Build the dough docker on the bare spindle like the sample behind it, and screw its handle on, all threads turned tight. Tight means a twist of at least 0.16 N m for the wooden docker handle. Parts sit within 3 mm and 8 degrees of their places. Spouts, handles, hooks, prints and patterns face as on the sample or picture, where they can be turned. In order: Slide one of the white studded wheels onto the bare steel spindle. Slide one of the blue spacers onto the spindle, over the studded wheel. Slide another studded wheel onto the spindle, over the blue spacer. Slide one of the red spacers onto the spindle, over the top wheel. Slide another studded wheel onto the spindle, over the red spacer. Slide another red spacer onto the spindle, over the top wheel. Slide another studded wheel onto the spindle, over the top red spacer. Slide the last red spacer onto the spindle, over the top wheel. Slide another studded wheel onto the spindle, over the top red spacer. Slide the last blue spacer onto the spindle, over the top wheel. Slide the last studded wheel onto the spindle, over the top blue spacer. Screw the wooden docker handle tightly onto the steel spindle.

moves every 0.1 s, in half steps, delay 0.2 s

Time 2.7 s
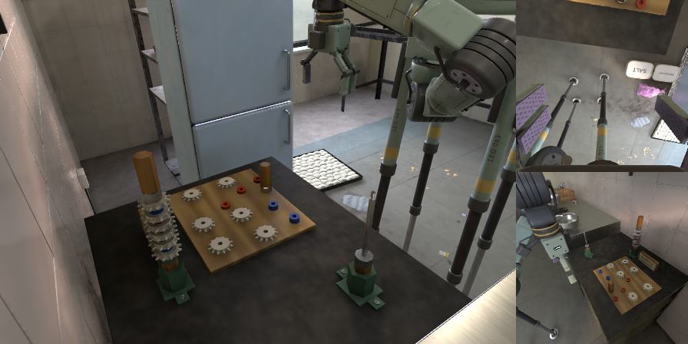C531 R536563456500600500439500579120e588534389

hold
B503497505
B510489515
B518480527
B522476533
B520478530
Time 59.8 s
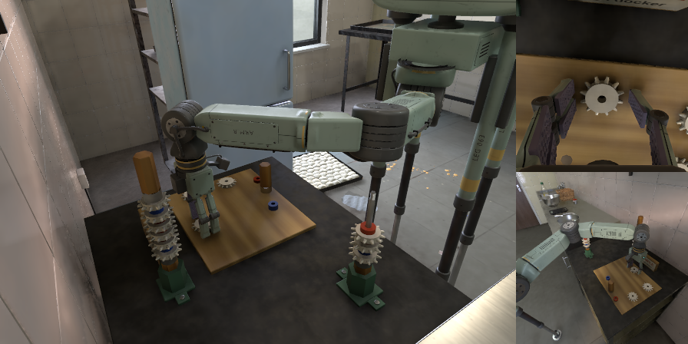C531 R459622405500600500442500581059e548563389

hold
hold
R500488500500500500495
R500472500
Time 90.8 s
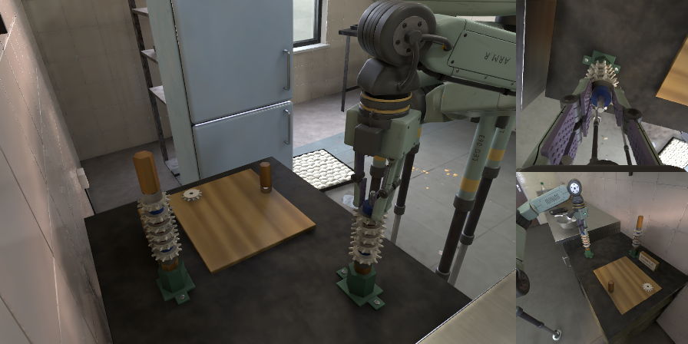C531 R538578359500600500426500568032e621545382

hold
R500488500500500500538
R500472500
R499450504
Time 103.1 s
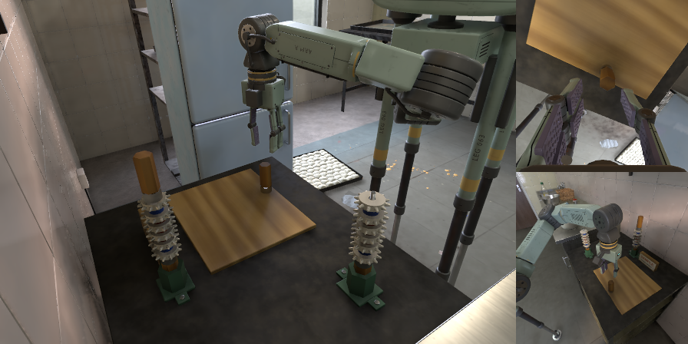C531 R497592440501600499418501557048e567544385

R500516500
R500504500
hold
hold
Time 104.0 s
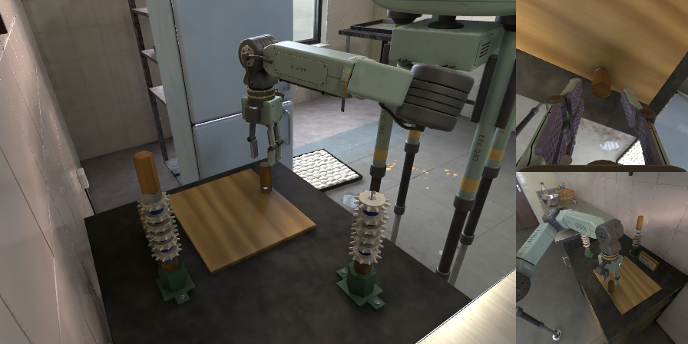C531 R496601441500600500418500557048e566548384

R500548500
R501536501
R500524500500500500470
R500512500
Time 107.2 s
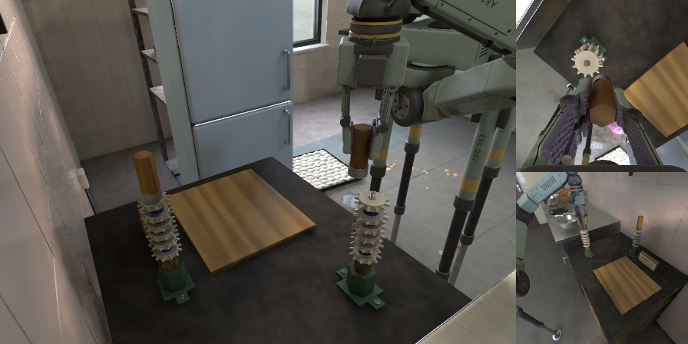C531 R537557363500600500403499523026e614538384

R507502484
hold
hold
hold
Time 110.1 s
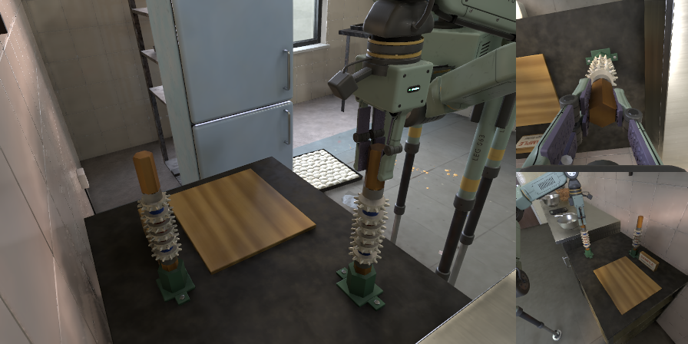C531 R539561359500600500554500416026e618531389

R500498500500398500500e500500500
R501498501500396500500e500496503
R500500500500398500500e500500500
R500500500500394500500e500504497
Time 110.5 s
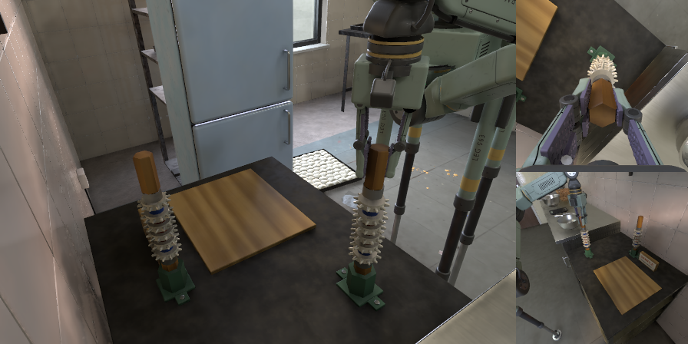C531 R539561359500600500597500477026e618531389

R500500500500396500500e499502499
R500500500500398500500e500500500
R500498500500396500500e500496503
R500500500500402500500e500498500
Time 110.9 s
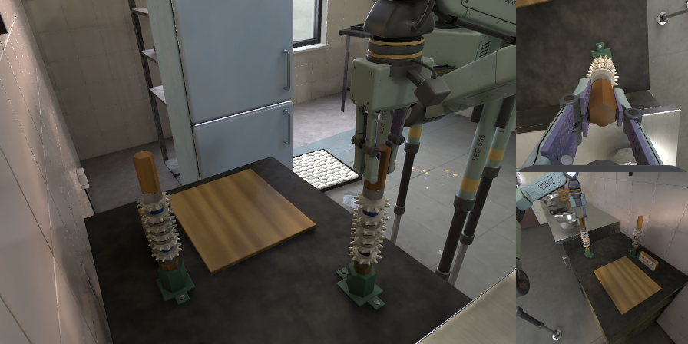C531 R539561359500600500585500552026e618531388

R500500500500414500500e500504497
R500500500500432500500
R500504500500462500500
R501506501500492500500
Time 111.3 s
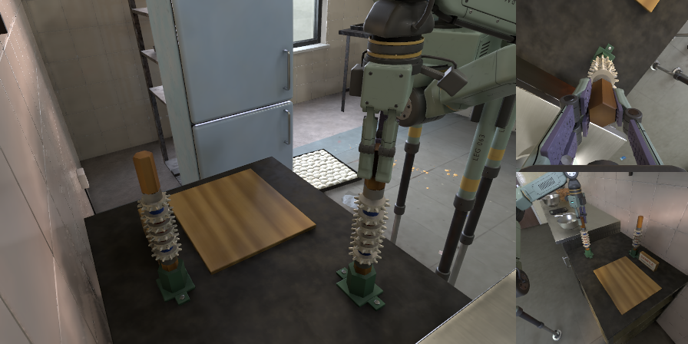C531 R539561359500600500534500594026e619531389

R500506500500526500500
R501502499500554500500
R500502500500580500500
R500502500500600500500
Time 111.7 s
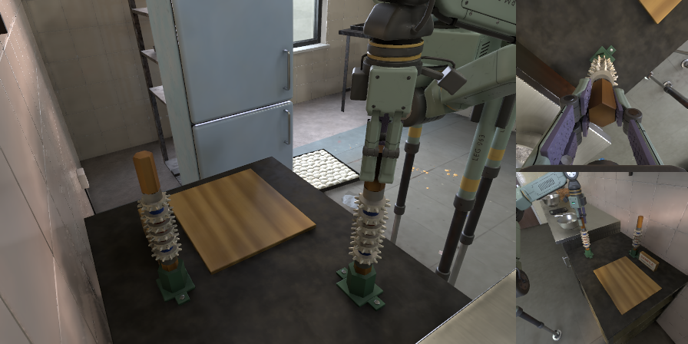C531 R539562359500600500536500593026e619532388

R499502499500606500500
R499502499500608500500
R500502500500608500500
R500502500499608501500e500506497
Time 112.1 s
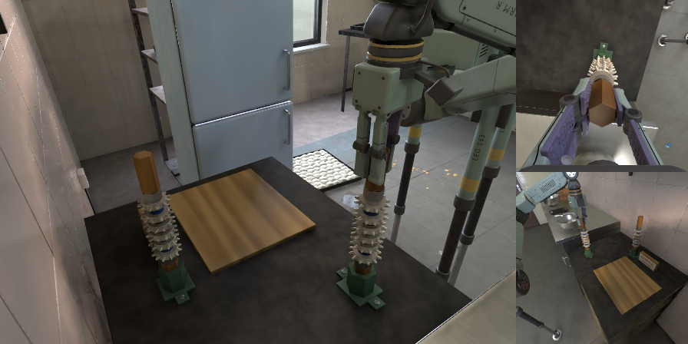C531 R539562359500600500589500546026e617538384

R499502499499606501500
R499502499500604500500e500500500
R499504499500608500500e501498501
R500504500499610501500e506496503
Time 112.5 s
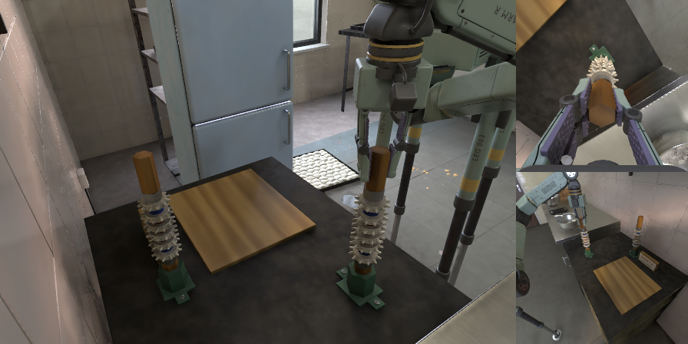C531 R539562359500600500595500469026e616540383

R500504500499608501500e503502500
R499504499500606500500e501498501
R499504499500608500500e500500500
R500504500500608500500e498506496
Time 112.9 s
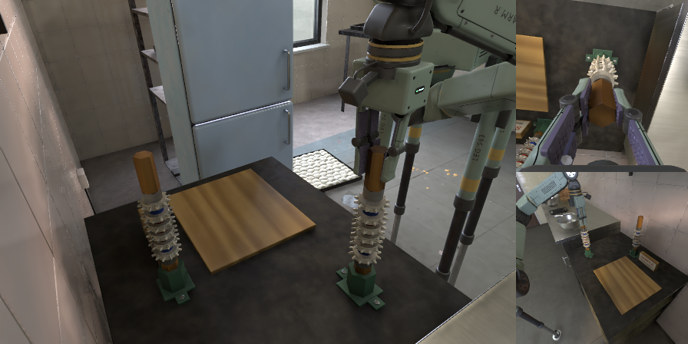C531 R539562359500600500543500410026e617539383

R500504500500608500490e501504499
R500504500500608500500e501502499
R500504500500604500500e501498501
R500504500500608500500e500500500
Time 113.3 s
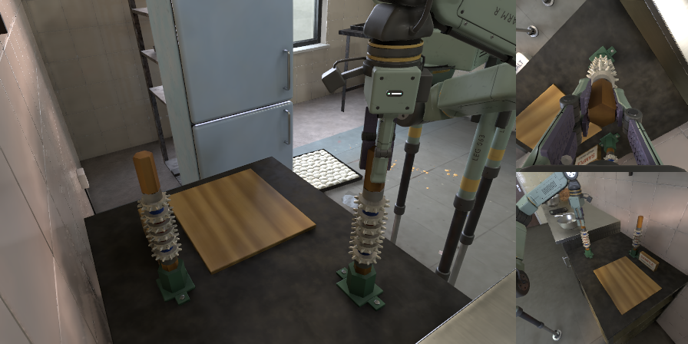C531 R539562359500600500465500406026e617540383

R500504500500606500500e501498501
R499504499500608500500
R500504500500610500500e500500500
R500504500500608500500e500500500
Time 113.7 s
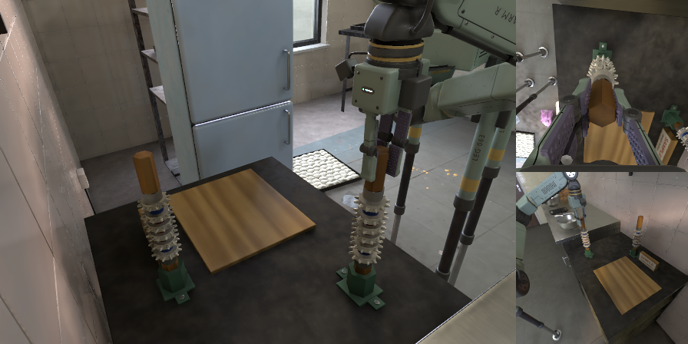C531 R539562359500600500409500459025e617540383

R500504500500608500500e503494503
R499504499500608500500
R500504500500606500500e496518490
R500504500500606500500e494516492
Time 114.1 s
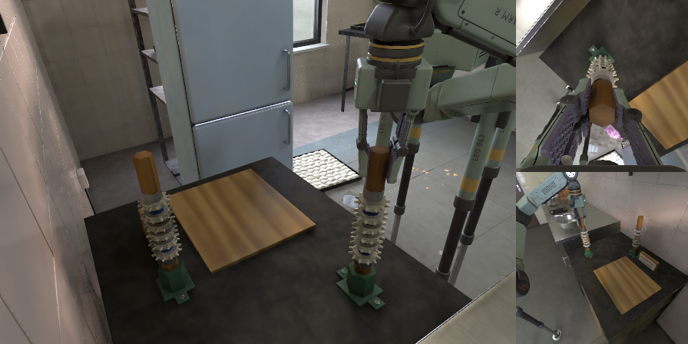C531 R539562359500600500407500538025e617540383

R500504500500590500500e500508497
R500504500500568500500
R500504500500538500500e501502499
R500504500500514500500
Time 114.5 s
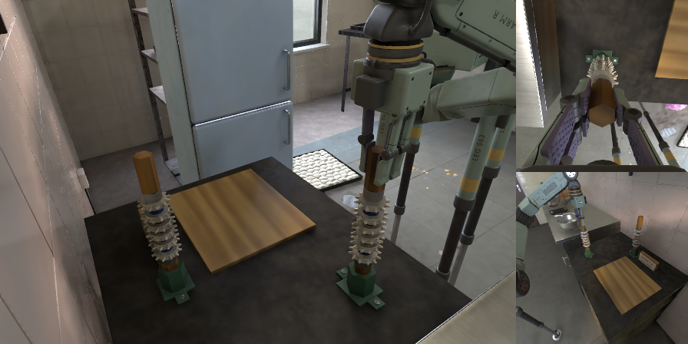C531 R539562359500600500454500589025e616543382

hold
hold
R499504499500498500513
hold
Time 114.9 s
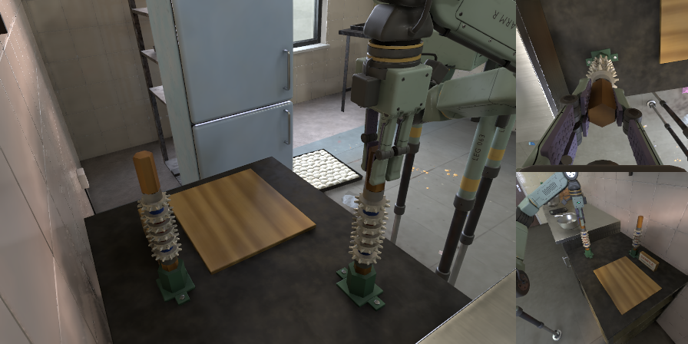C531 R539562359500600500465500594025e616542382

hold
hold
hold
hold
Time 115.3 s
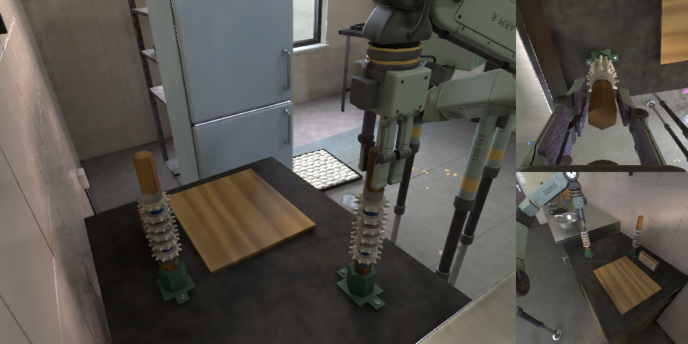C531 R539563359500600500464500593039e616542382

R500500500500486500500
R500500500500462500500
R500498500500434500500
R500498500500410500500
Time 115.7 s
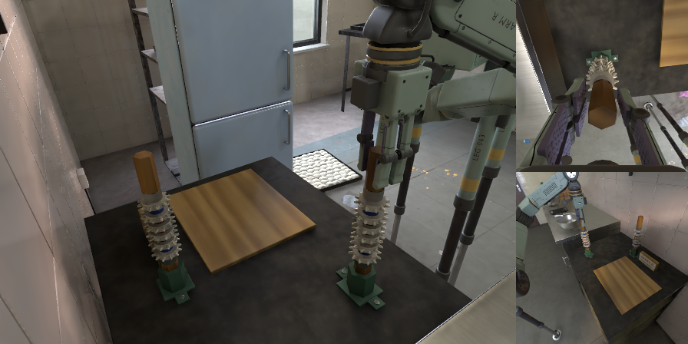C531 R539563359500600500452500588039e616541382

R500500500500398500500
R500500500500396500500e511464524
R500498500500394500500
R500498500500394500500
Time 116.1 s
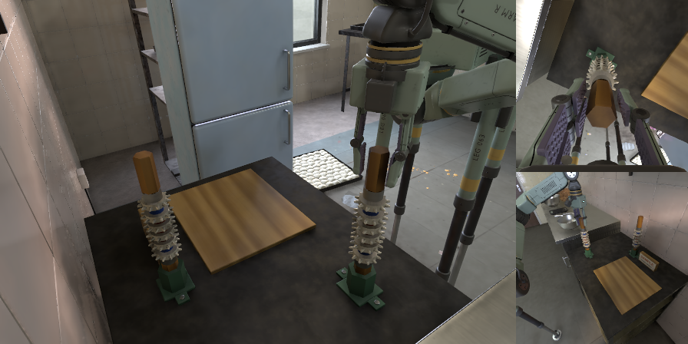C531 R539562359500600500406500534039e618535386

R500500500500394500500e504488507
R501500499500394500500e503502500
R500500500499394501500e501504499
R500498500500394500500e501500501
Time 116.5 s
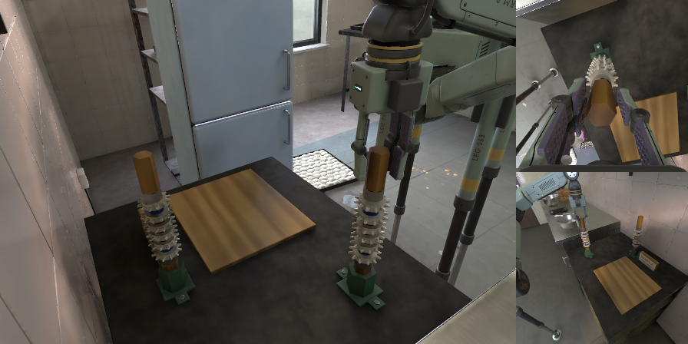C531 R539562359500600500409500458039e619531388

R500498500500396500500e500498500
R500500500500394500500e501496501
R500500500500394500500e500496503
R500498500500394500500e499504499
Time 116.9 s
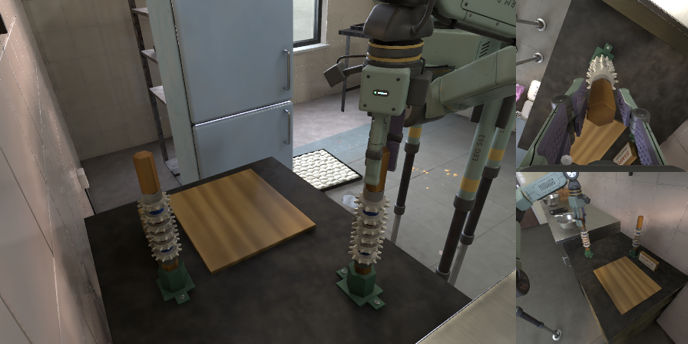C531 R539562359500600500467500406039e619531388

R500500500500392500500e500500500
R500500500500394500500e500500500
R500498500500392500500e500498500
R500500500500394500500e498504496
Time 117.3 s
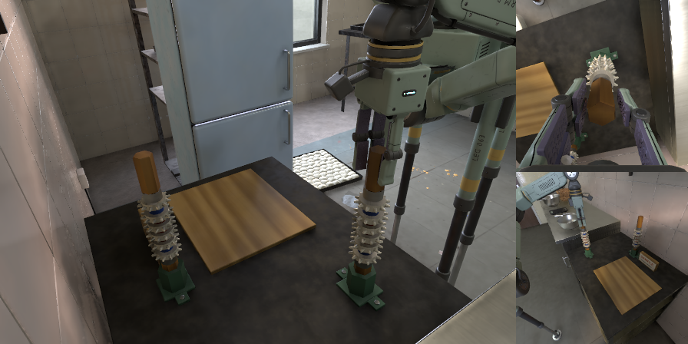C531 R539562359500600500544500410039e619531389

R500500500500394500500e500496503
R500500500500394500500e499500501
R500498500500394500500e499502499
R500500500500394500500e500502497
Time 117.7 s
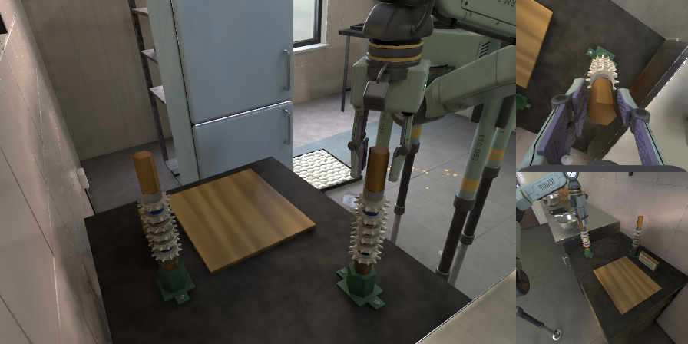C531 R539562359500600500595500468039e619531389

R500500500500396500500e500498500
R500500500500394500500e500496503
R500500500500404500500e499502499
R500498500500420500500e498508496
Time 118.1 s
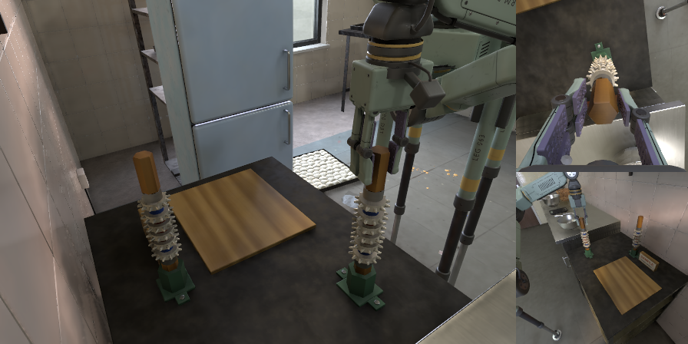C531 R539562359500600500589500545039e619531389

R500500500500448500482
R500502500500476500500
hold
hold
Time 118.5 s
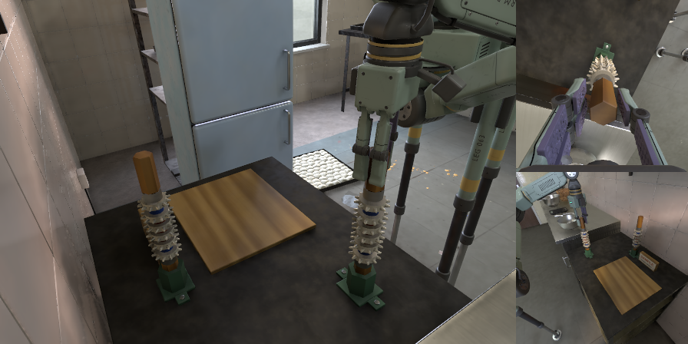C531 R539562359500600500563500578034e619531389

hold
hold
R500500500500500500492
hold
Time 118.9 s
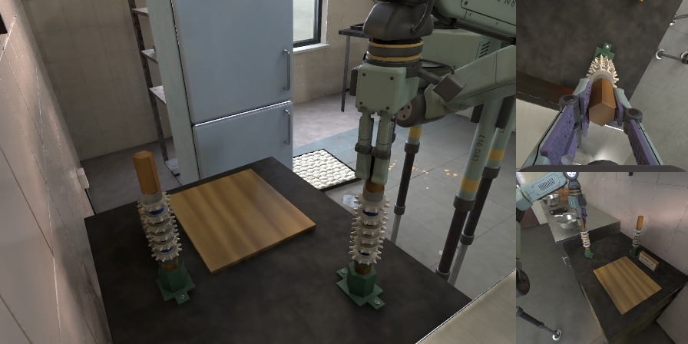C531 R539562359500600500563500578026e619531389

hold
R500500500500526500504
R500500500500556500500
R500500500500582500500
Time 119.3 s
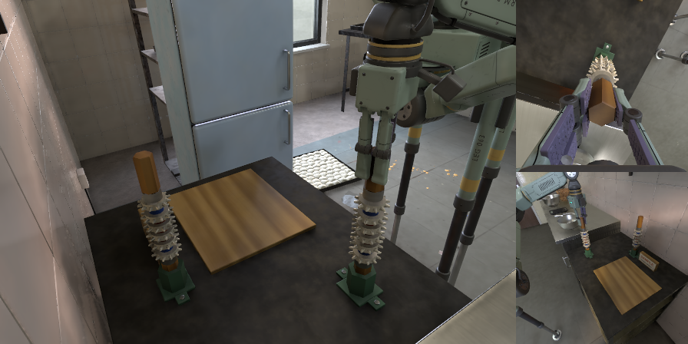C531 R539562359500600500568500573026e619532388

R500500500500596500500
R500500500500604500500
R500500500500604500500
R500500500500604500500e496510493
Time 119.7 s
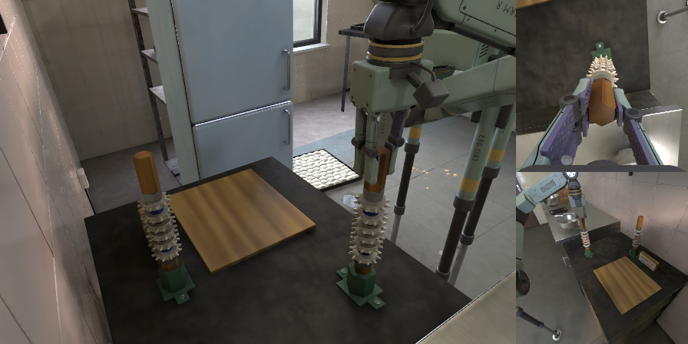C531 R539562359500600500599500514026e617538384

R500500500500604500500
R500500500500608500500e500498500
R500500500499608499500
R500500500500604500500e502494504
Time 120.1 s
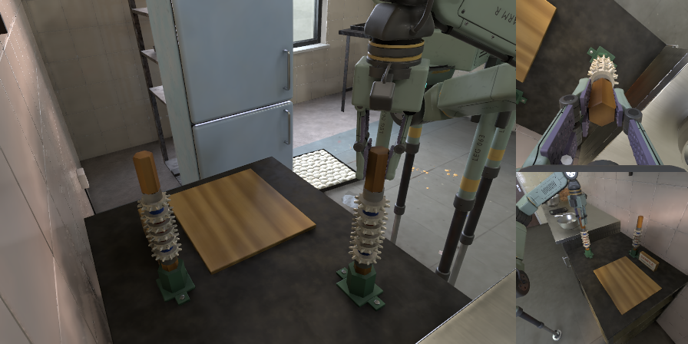C531 R539562359500600500580500439026e617540383

R500502500500606500500
R500502500500604500500e500498500
R499502499500606500500e499494501
R499502499500606500500e502492504
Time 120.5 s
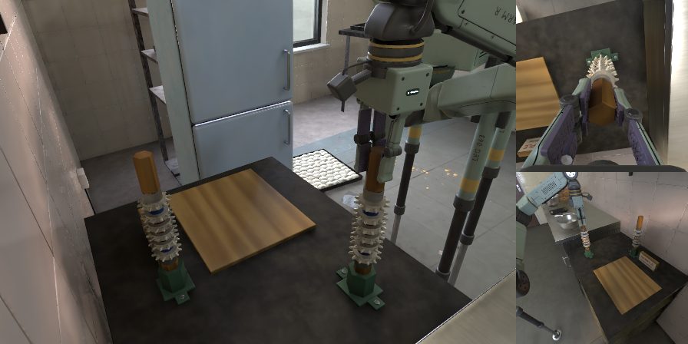C531 R539562359500600500514500401026e617540383

R500502500500606500500e500500500
R500502500499606501500e498508496
R500502500499606501500e501502499
R499502499500604500500e500500500
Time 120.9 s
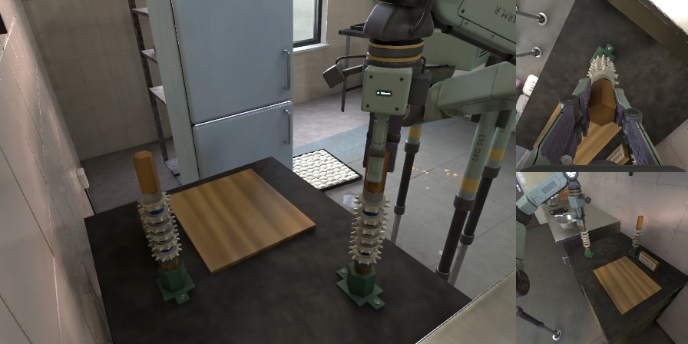C531 R539562359500600500439500421026e617540383

R499502499500604500500e501498501
R500502500499606501500
R500502500499606501500e500498500
R499502499500606500500e497498500
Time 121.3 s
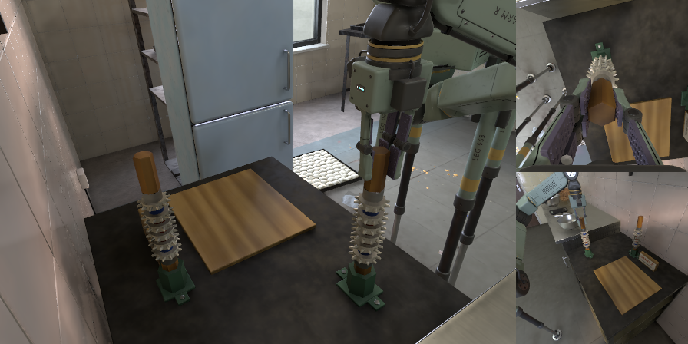C531 R539562359500600500401500486026e617540383

R499502499500604500500e500494503
R500502500500604500500e500502500
R500502500499604501500
R500502500500590500500e496518490
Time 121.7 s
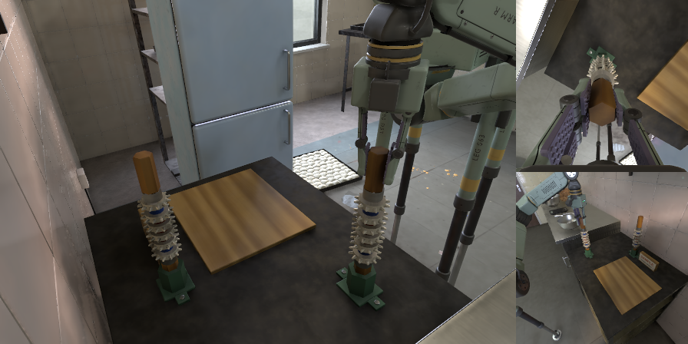C531 R539562359500600500420500560026e617540383

R499502499500570500500
R500502500500538500500e501502499
hold
hold
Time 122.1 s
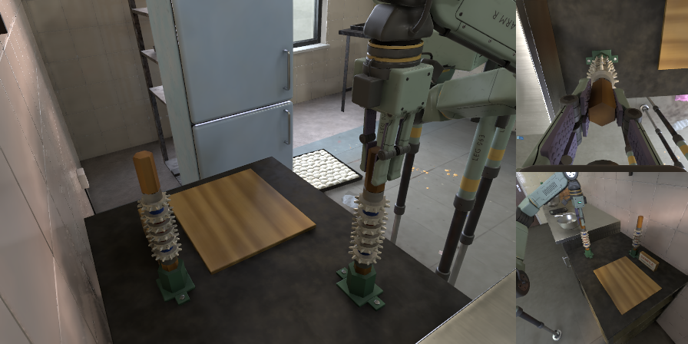C531 R539562359500600500460500592026e616542382

hold
R500500500500500500512
hold
hold
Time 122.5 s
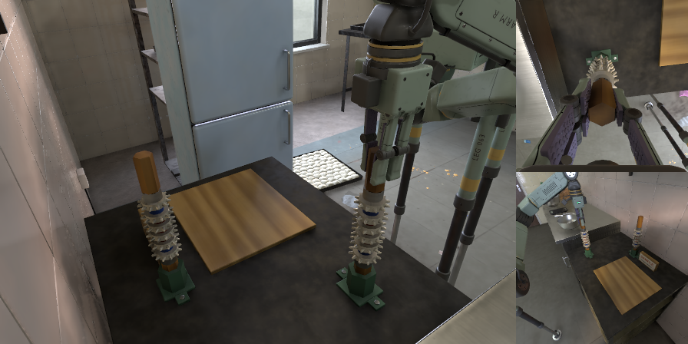C531 R539562359500600500461500592027e616542382

R500500500
hold
hold
R500500500500484500500
R500500500500460500500
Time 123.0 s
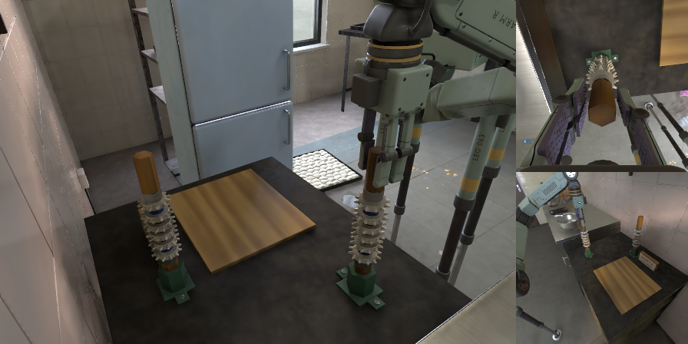C531 R539562359500600500461500592038e616542382

R500500500500432500500
R500500500500412500500
R500498500500400500500
R500498500500394500500e509464522
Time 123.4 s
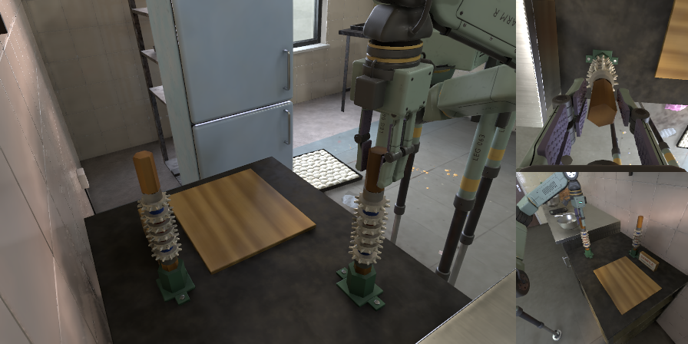C531 R539562359500600500430500572038e617539384

R500500500500394500500
R500500500500394500500
R500500500500396500500e503488508
R501498499500394500500e501500501
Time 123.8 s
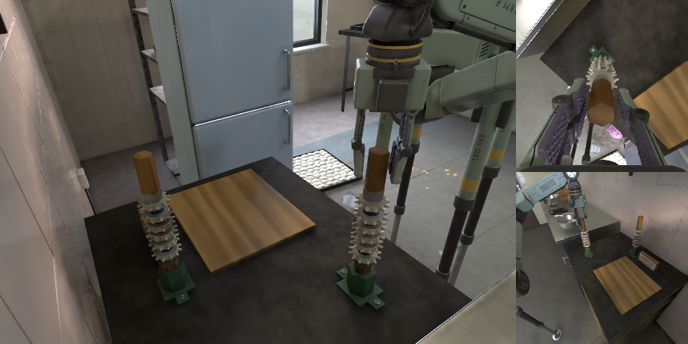C531 R539562359500600500400500501038e618531388

R500500497499394501500e501502499
R500500500500394500500e501498501
R499500501500394500500e501498501
R500498500500392500500e500506497
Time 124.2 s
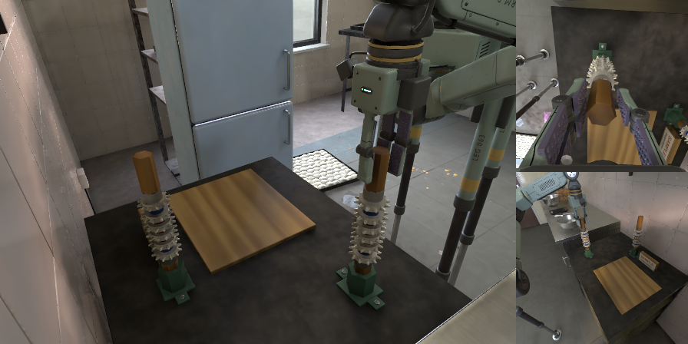C531 R539562359500600500429500430038e619531388

R500498500500394500500e500500500
R500500500500396500500e500500500
R500500500500394500500e503498503
R500500500500394500500e500504497
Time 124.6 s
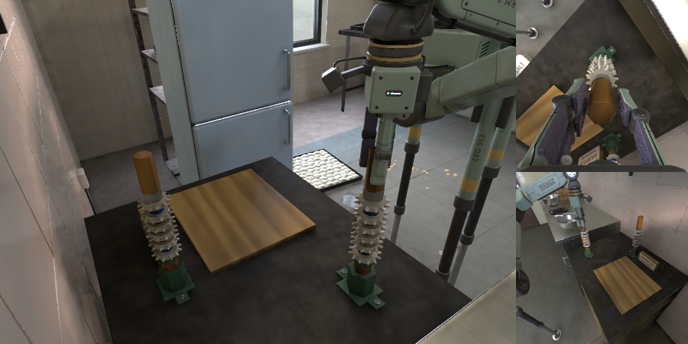C531 R539562359500600500500500400038e619531388

R500498500500394500500e500496503
R500500500500392500500e500500500
R500500500500394500500e499502499
R500500500500394500500e499502499
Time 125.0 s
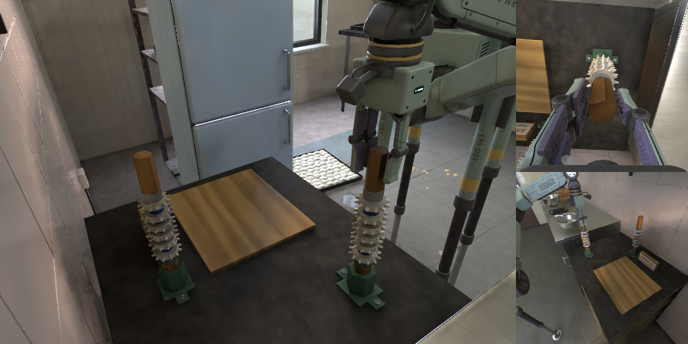C531 R539562359500600500571500430038e619531389

R500500500500394500500e499498501
R500500500500396500500e499496501
R500500500500394500500e498504496
R500500500500394500500e500498500
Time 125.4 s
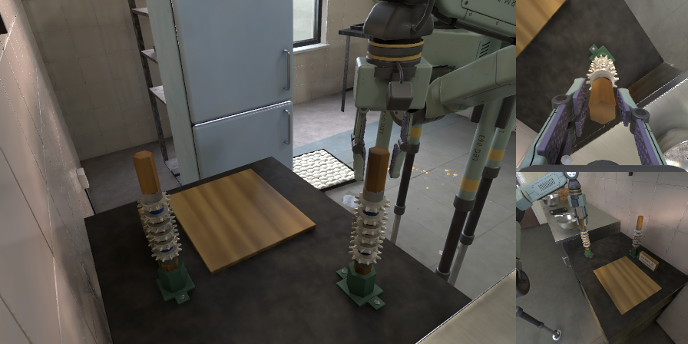C531 R539562359500600500600500502038e619531389

R500500500500404500500e500500500
R500498500500420500500e499504499
R500500500500446500482
R500502500500476500500
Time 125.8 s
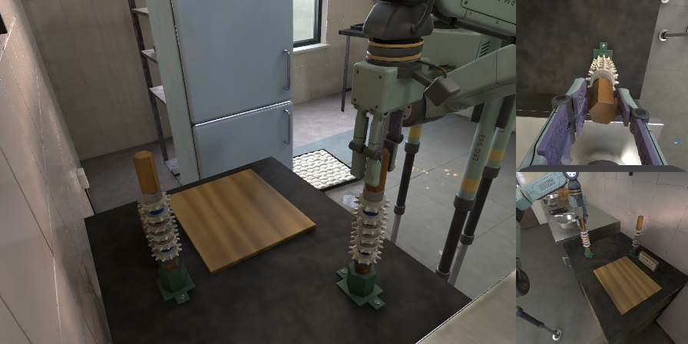C531 R539561359500600500573500569038e619531388

R500502500500494500500
hold
hold
hold
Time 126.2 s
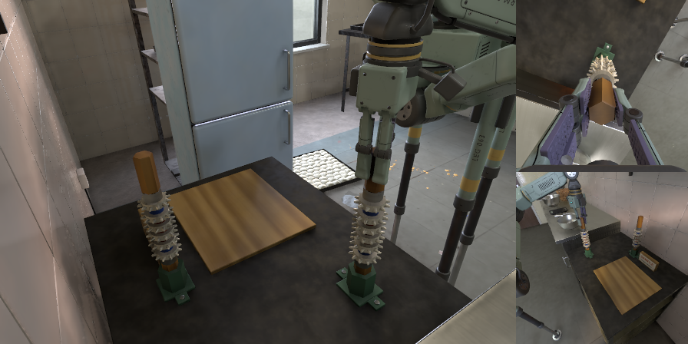C531 R539562359500600500560500580026e619531389

R500502500500500500493
hold
hold
R500502500500526500500
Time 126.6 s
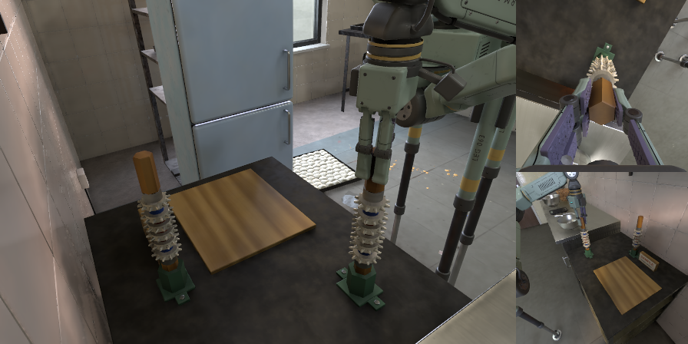C531 R539562359500600500560500580026e619531389

R500502500500556500500
R500502500500582500500
R500502500500598500500
R500502500500606500500
